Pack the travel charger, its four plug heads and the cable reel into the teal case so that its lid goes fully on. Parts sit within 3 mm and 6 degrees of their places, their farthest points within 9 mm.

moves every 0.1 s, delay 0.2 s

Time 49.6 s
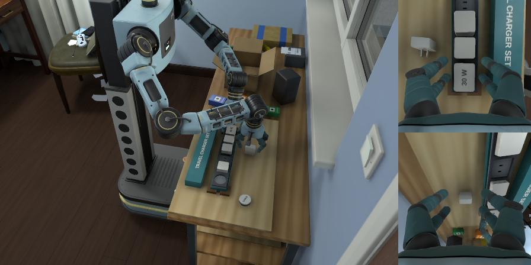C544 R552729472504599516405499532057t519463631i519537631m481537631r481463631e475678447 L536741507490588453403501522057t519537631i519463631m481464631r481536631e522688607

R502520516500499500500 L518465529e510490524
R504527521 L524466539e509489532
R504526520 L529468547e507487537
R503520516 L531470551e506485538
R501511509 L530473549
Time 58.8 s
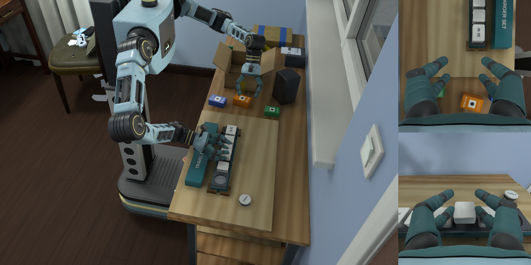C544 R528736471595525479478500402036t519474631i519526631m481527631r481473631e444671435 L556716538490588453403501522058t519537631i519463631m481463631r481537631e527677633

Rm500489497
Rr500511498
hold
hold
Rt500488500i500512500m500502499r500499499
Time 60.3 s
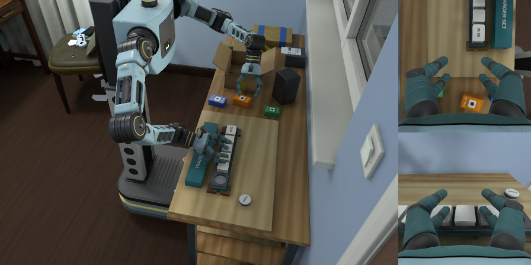C544 R528738471594525479478500403060t519462631i519538631m481538631r481462631e445672436 L556716538490588453403501522058t519537631i519463631m481463631r481537631e527677633

R503487491503507502500m500499500
R505488485505511504500r500501500
R507491480506515506500
R509496476507518507500
R510499474508520507500
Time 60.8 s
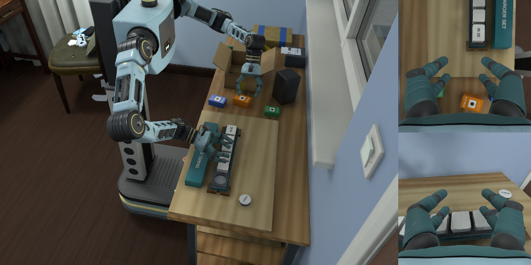C544 R529733467591529471468504405060t519462631i519538631m481538631r481462631e444670435 L556716539490588453403501522058t519537631i519463631m481463631r481537631e527677633

R510501473508521508500
R510502472508521508500
R510502471509521508500
R510502471509521508500
R511502472509521508500
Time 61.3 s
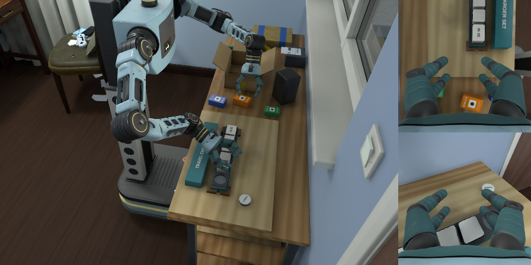C544 R533734454574544450441509420060t519462631i519538631m481538631r481462631e447669434 L556716538490588453403501522058t519537631i519463631m481463631r481537631e527677633

R511502472508521508500
R511502472508520508500
R511501471508520508500
R510501471509521508500
R510502471509521508500
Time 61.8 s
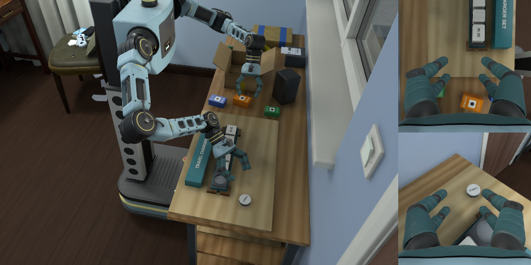C544 R538736440550559436418509444060t519462631i519538631m481538631r481462631e453671435 L556716538490588453403501522058t519537631i519463631m481463631r481537631e527677633

R511502471509521508500
R511502471508520507500
R509501474507518506500
R508501479506515505500
R505500485505511504500
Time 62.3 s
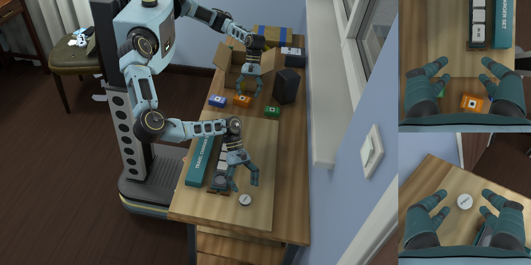C544 R543737427521572434404504474060t519462631i519538631m481538631r481462631e462673438 L556716538490588453403501522058t519537631i519463631m481463631r481537631e527677633

R503500491503507503500
R501499496
hold
R499499500
hold
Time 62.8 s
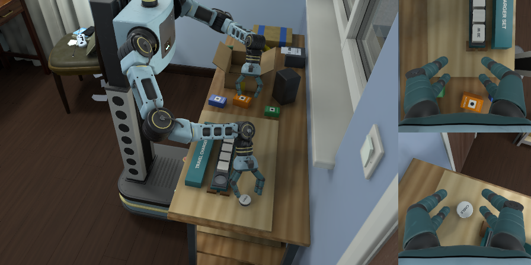C544 R544738421508577436401500487060t519462631i519538631m481538631r481462631e468674441 L556716538490588453403501522058t519537631i519463631m481463631r481537631e527677633

hold
R499505500
R499512500
R499521500
R499526500
R499523500
R499516501t500506500i500494500m500494500r500506500
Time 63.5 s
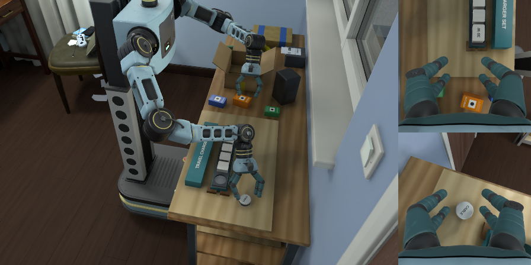C544 R544742421508577436401500487060t519462631i519538631m481538631r481462631e469675442 L556716538490588453403501522058t519537631i519463631m481463631r481537631e527677633

R499508501t500503500i500496500m500496500r500504500
R499503501t500511498i500483497m500483497r500517497
Rt500505500i500495500m500495500r500505500
Rt500505500i500496500m500496500r500504500
Rt500503500i500494499m500492499r500507499
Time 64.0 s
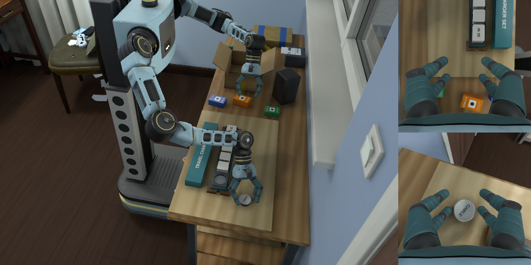C544 R544749421508577436401500487049t519467631i519532631m481531631r481468631e470678444 L556716538490588453403501522058t519537631i519463631m481463631r481537631e527677633

Rt500512497i500480494m500479494r500521495
Rt500518495i500472490m500470489r500530490
Rt500498501i500506501m500500501r500501500
R499495502i500515505m500500501r500500501
R497490503
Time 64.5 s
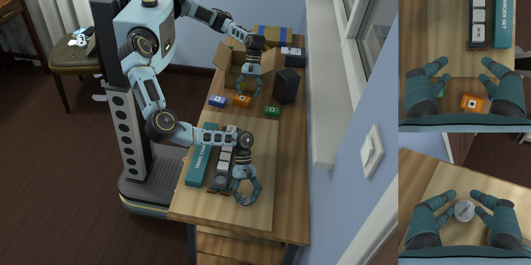C544 R544749421508577436401500487014t519482628i519512627m481527631r481473630e470678444 L556716539490588453403501522058t519537631i519463631m481463631r481537631e527677633

R493481507i500509502m500498499
R488475511500499500500r500502500
R483472516
R480474518500498500500m500497499r500503499
R482480516
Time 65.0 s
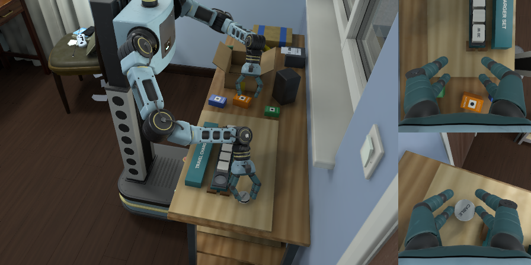C544 R543744423509577436401500486037t519473631i519527631m481529631r481471632e467676442 L556716538490588453403501522058t519537631i519463631m481463631r481537631e527677633

R487487511500499500500r500504499
R493493506
Rm500497500
hold
R499499501m500496500r500504500
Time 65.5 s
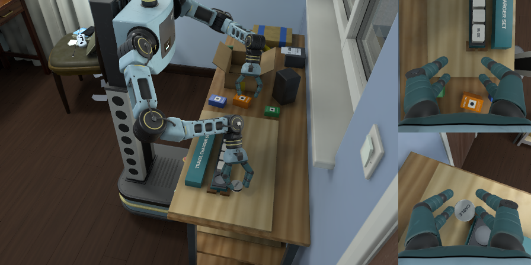C544 R536736429510577437401500484038t519473631i519527631m481529631r481471631e462672438 L556716538490588453403501522058t519537631i519463631m481463631r481537631e527677633

hold
R498499502r500505499
R495498505500499500500r500505499
R490497509m500495499
R481496517500498500500r500505499
R474495524500497500500
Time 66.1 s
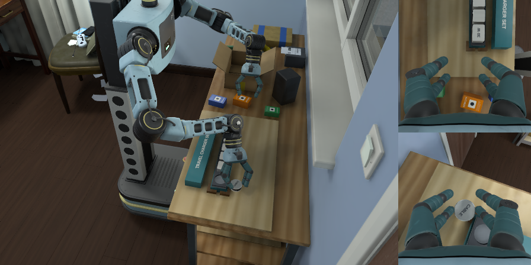C544 R536736429510577437401500484038t519473631i519527631m481529632r481472631e461672437 L556716538490588453403501522058t519537631i519463631m481463631r481537631e527677633

R471497527500497500500
R472500527500497500500m500494499
R479504520
R487505512r500506499
R494504506
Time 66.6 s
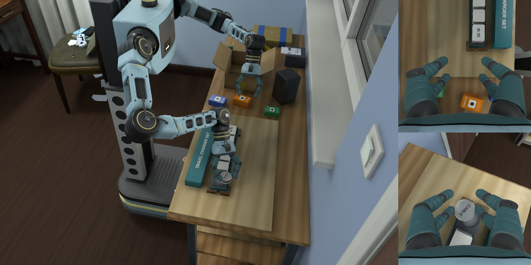C544 R526735438513577437402500480038t519473631i519527631m481528631r481472631e455670435 L556716539490588453403501522058t519537631i519463631m481463631r481537631e527677633

Rm500494498
R499500501
Rm500494498
hold
Rm500493499r500506498
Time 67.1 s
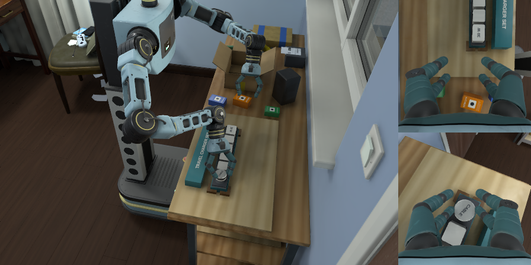C544 R522736442514577437402500479038t519473631i519527631m481528631r481472631e454670436 L556716538490588453403501522058t519537631i519463631m481463631r481537631e527677633

R499503500
R499507500500500501500r500507498
R500510501
R500510501
R500509501
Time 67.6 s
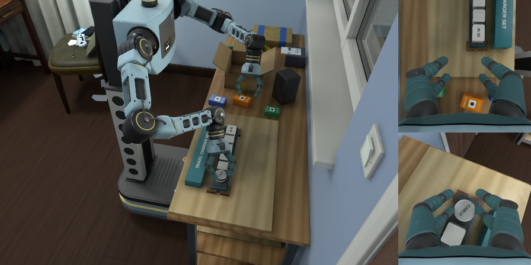C544 R522738441513577437402500479038t519473631i519527631m481528631r481472631e455671436 L556716538490588453403501522058t519537631i519463631m481463631r481537631e527677633

R499506501r500507499
hold
hold
Rr500508499
Rm500492499
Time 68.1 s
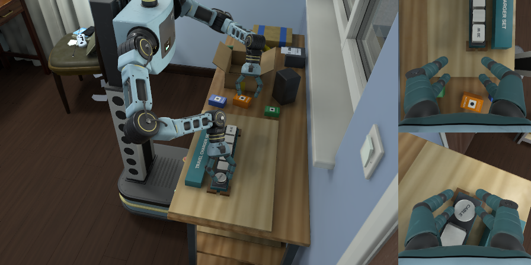C544 R522741441513577437402499479038t519473631i519527631m481528631r481472631e455673437 L556716538490588453403501522058t519537631i519463631m481463631r481537631e527677633

hold
Rt500493500i500506500m500499500r500501499
Rt500489500i500511500m500505500r500495500
Rm500506500r500493500
Rm500507500r500493500
Rm500506500r500494500
Ri500501500r500496500
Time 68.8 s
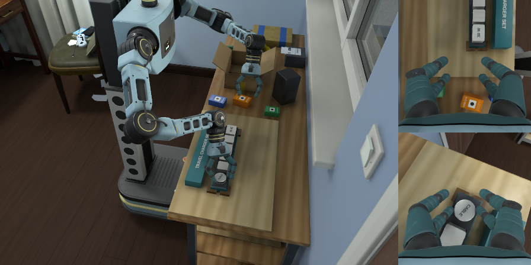C544 R522741441513577437402499479055t519464631i519535631m481531631r481469631e455673437 L556716538490588453403501522058t519537631i519463631m481463631r481537631e527677633

Rm500503500r500497500
hold
hold
R499495501
R499489503
R496483509502502500500
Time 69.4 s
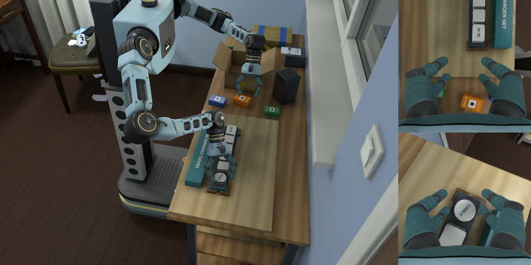C544 R522741441513577437402499479059t519462631i519538631m481537631r481462631e455673437 L556716538490588453403501522058t519537631i519463631m481463631r481537631e527677633

R493479518505505500500t500494500i500506500m500506500r500494500
R488481531509509500500t500490500i500510500m500510500r500490500
R485485541512512500500
R481493550514515500500
R479500555516517500500
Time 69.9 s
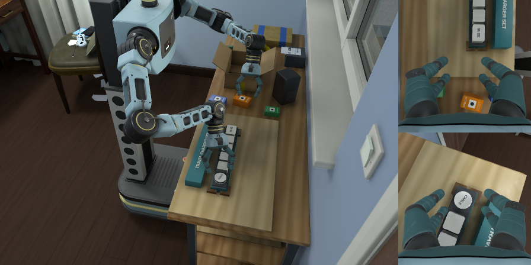C544 R520734449509581442401501486072t519455631i519544631m481544631r481456631e455671436 L556716538490588453403501522058t519537631i519463631m481463631r481537631e527677633

R478507557517517500500
R478512556517517500500
R479515552515516500500
R482515546513514500500
R487512534510510500500
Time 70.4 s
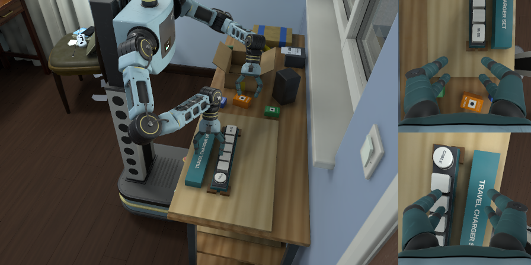C544 R510736472498593462401502511078t519453631i519547631m481547631r481453631e457677440 L556716539490588453403501522058t519537631i519463631m481463631r481537631e527677633

R491508523507507500500
R495504512
R497502505502501500500
R498500501501500500500
hold
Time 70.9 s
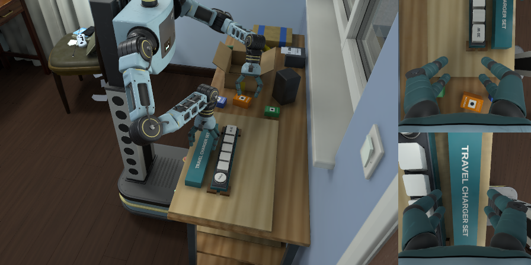C544 R506740485494596474403500524079t519453631i519547631m481547631r481453631e457683444 L556716539490588453403501522058t519537631i519463631m481463631r481537631e527677633

hold
R500506501
R500513501
R499522501
R499527501
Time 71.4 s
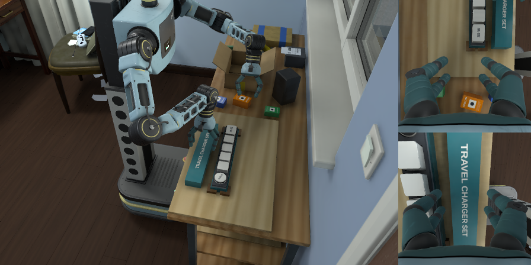C544 R506742485494597475403500524079t519453631i519547631m481547631r481453631e456683444 L556716539490588453403501522058t519537631i519463631m481463631r481537631e527677633

R499524500
R499516500t500506500i500495500m500495500r500505500
R499508500501500499500m500490500
R499504501t500506500i500495500m500496500r500505500
Rt500506500i500495500m500496500r500505500
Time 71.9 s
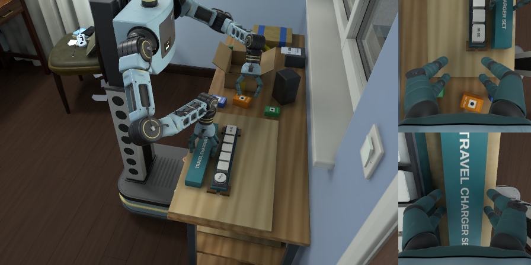C544 R506751485493596475403500524074t519455631i519545631m481545631r481455631e456686445 L556716539490588453403501522058t519537631i519463631m481463631r481537631e527677633

Ri500495500m500496500r500505500
Rt500501500i500498500m500498500r500502500
Rt500507500i500489500m500489499r500511500
Rt500514498i500479497m500479496r500521497
R499498500t500518497i500474495m500474495r500526495
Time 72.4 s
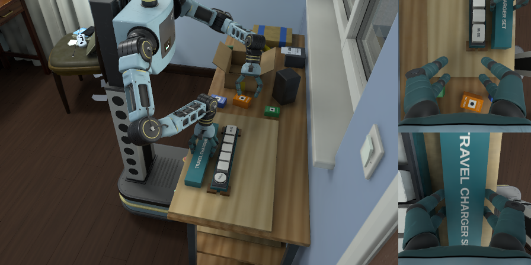C544 R506752485494597475403500524063t519461631i519540631m481540631r481460631e455686445 L556716539490588453403501522058t519537631i519463631m481463631r481537631e527677633

R500493500t500513498i500480497m500479497r500520497
R502485500t500509499i500486498m500486498r500513498
R508473498t500506500i500491499m500490499r500508499
R515463496t500504500i500494500m500493500r500505500
R523460494t500502500i500496500m500495500r500503500
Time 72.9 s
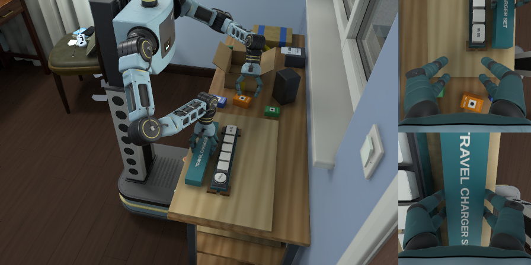C544 R506749485494597476403500523058t519463631i519538631m481538631r481463631e455685445 L556716539490588453403501522058t519537631i519463631m481463631r481537631e527677633

R529463492t500502500i500497500m500497500r500502500
R527472493499499500500t500503500i500496500m500495500r500504500
R521482495t500506499i500492499m500492499r500507499
R511491497t500507499i500490499m500489499r500510499
R505496498500500500500t500507499i500489499r500511499
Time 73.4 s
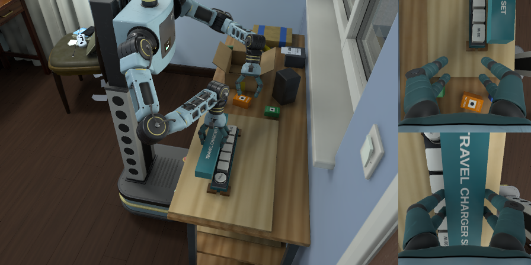C544 R517734482494597475403500523061t519462631i519539631m481539631r481461631e462682444 L556716539490588453403501522058t519537631i519463631m481463631r481537631e527677633

Rt500506500i500491499m500490499r500509499
Rt500504500i500493500m500492500r500506500
R499500501t500503500i500494500m500494500r500505500
Ri500495500m500495500r500504500
Rr500505500
Rt500505500i500493500m500492500r500507500
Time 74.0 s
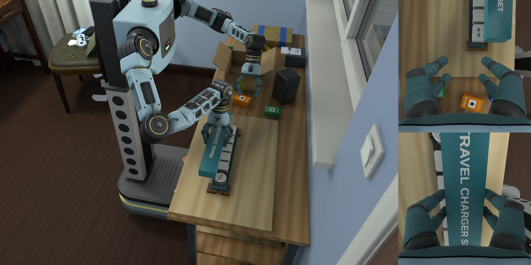C544 R519732481494597475403500523060t519462631i519539631m481538631r481462631e464682445 L556716539490588453403501522058t519537631i519463631m481463631r481537631e527677633

R498500501i500492499m500491499
Rt500506500i500491499r500508499
hold
Ri500493499m500492499
hold
Rt500504500m500493500r500506500
R503499499i500494500m500494500r500505500
R509498498t500503500r500504500
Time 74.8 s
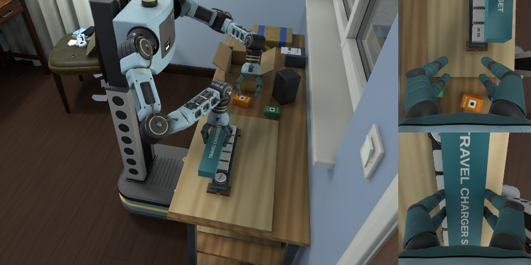C544 R519733481494597475403500523060t519463631i519539631m481538631r481462631e464682445 L556716539490588453403501522058t519537631i519463631m481463631r481537631e527677633

R517500496500499500500t500504500r500506500
R525503494t500505499i500492499m500492499r500507499
R525506493t500506499i500491499m500491499r500508499
R519508495500499499500m500490499r500509499
R511507497i500492500m500492500r500508500
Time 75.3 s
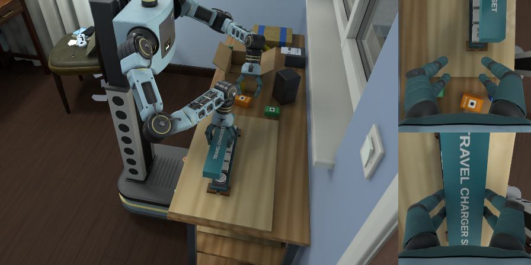C544 R524733480494597475402499522060t519462631i519539631m481538631r481462631e467682446 L556716539490588453403501522058t519537631i519463631m481463631r481537631e527677633

Rt500504500i500493500m500493500r500506500
Ri500494500m500494500r500505500
Ri500494500
hold
Rt500505499i500492499m500492499r500507499
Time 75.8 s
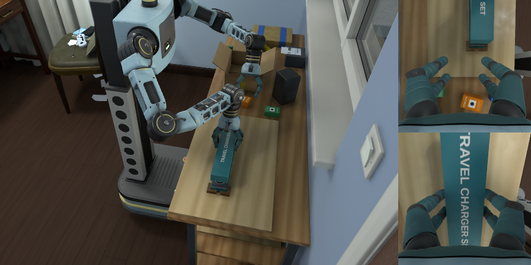C544 R530736478495597475402500521060t519462631i519539631m481538631r481462631e470683448 L556716539490588453403501522058t519537631i519463631m481463631r481537631e527677633

Rt500506500m500491499
Rr500508499
Rt500505500m500492499r500507499
Rt500504500i500494500m500493500r500506500
Rm500494500
Rr500505500
Rm500493500r500506500
Rt500505499i500492499m500492499r500507499
R500500500501500501500t500506499m500491499r500508499
R502506497504499506500
R505511495508499510500t500505500m500492500r500507500
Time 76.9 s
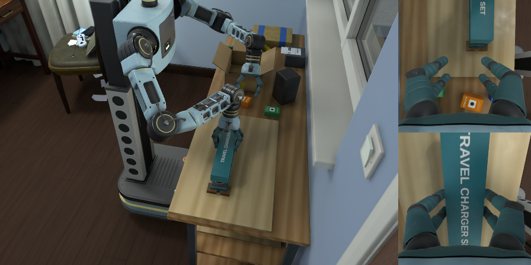C544 R530736478495597475402500521060t519462631i519539631m481538631r481462631e470683448 L556716539490588453403501522058t519537631i519463631m481463631r481537631e527677633

R504513495507500509500t500504500i500493500m500493500r500505500
R502511498504500505500t500503500i500495500m500494500
R499506502r500505500
R497502505t500505500i500493500m500493500r500506500
R497500505i500492499m500492499r500508499
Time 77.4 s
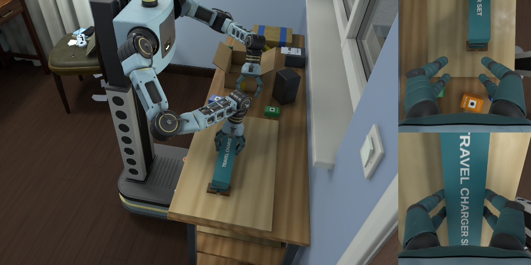C544 R531740477485597483403488520060t519462631i519539631m481538631r481462631e472683449 L556716539490588453403501522058t519537631i519463631m481463631r481537631e527677633

R497500505t500506500i500491499m500491499
R497500504500500499500
R497500503500500498500i500492499m500492499
R497501502499500495500t500505500i500493500r500507500
R497502502498500492500i500494500m500494500r500506500
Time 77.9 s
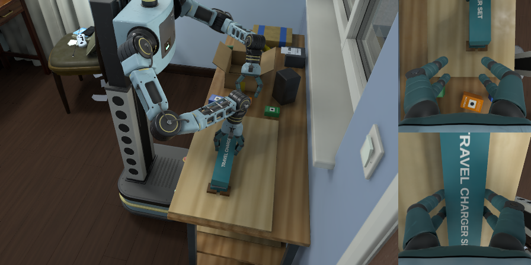C544 R530741478485597483403488520060t519462631i519538631m481538631r481462631e472684450 L556716539490588453403501522058t519537631i519463631m481463631r481537631e527677633

R498503501498501491500t500504500
R498505501498500493500t500505500
R499507501498500496500i500492499m500492499r500508499
R500508501497500499500t500506499m500491499
R500509501497500500500
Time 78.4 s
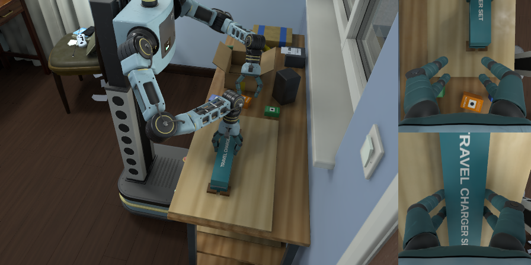C544 R530742479494598480402499521060t519462631i519539631m481538632r481462631e469684448 L556716539490588453403501522058t519537631i519463631m481463631r481537631e527677633

R500509501m500492499
R499510501498500500500t500504500i500493500m500493499r500506499
R499509500t500503500i500494500m500494499r500505499
R499507500i500495500m500495500r500504500
Rt500502500i500496500r500503500
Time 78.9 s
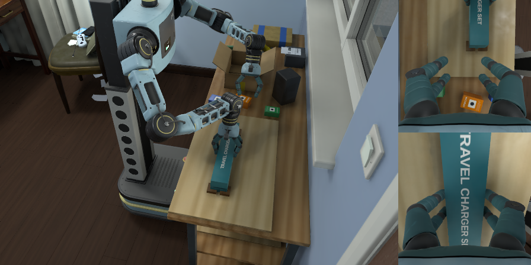C544 R530746479495597476402500521060t519463631i519539631m481538631r481462631e469685449 L556716539490588453403501522058t519537631i519463631m481463631r481537631e527677633

L500500500
Rt500503500i500495500r500504500
Rt500504500i500494500m500493500r500505500
R499503500t500503500i500495500m500495500
R499501500t500501500i500498500m500498500r500501500
R499499500t500499500i500501500m500501500r500499500
Rt500497500i500503500m500503500r500497500
Rt500495500i500505500m500505500r500495500
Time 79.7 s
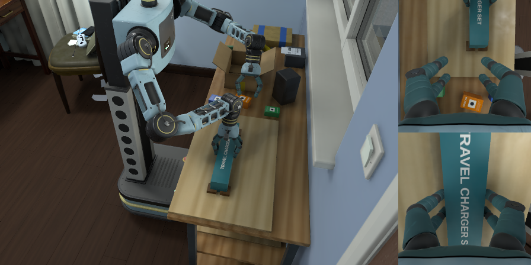C544 R530747479495597476402500521061t519462631i519539631m481539631r481462631e469685450 L556716539490588453403501522058t519537631i519463631m481463631r481537631e527677632

Rt500485500i500515500m500515500r500485500
R499498500t500487500i500512500m500512500r500487500
R499496500r500491500
R500493500
R500485501i500501500
